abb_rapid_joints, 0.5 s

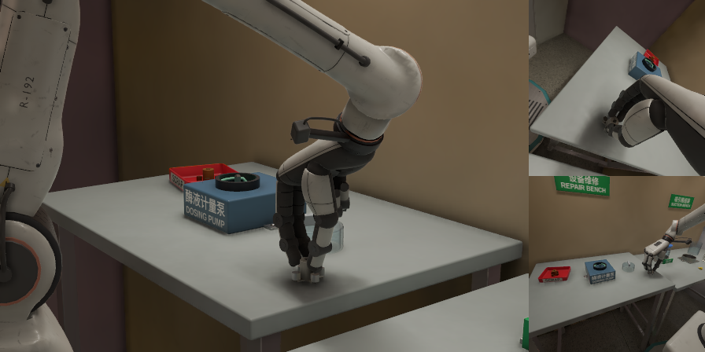R joints 26 7 113 13 86 -142, 483 -67 39, -1 0 -100, 26 97 0, 13, tips 22 48 176, 33 82 177, 8 83 177, -14 58 82, -30 58 75. Torso joints 359. Camera -326 -796 408, 69 69 -23, 71 -70 0
MoveAbsJ [26.3,7.3,113.3,13.2,86.1,-142.3], vmax, fine, tool0;
g_MoveTo 13.0;
Set_thumb [22.2,47.8,175.6];
Set_index [33.4,81.5,177.1];
Set_middle [8.2,82.8,177.0];
Set_ring [-13.8,57.7,82.4];
Set_little [-30.4,58.4,74.6];
Set_torso [359.5];

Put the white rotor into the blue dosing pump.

MoveAbsJ [23.2,3.9,107.6,9.4,93.6,-137.9], vmax, fine, tool0;
g_MoveTo 0.0;
Set_thumb [23.1,75.7,164.7];
Set_index [31.2,69.2,172.3];
Set_middle [8.2,68.8,170.5];
Set_ring [-14.6,60.0,79.3];
Set_little [-30.2,58.9,73.0];
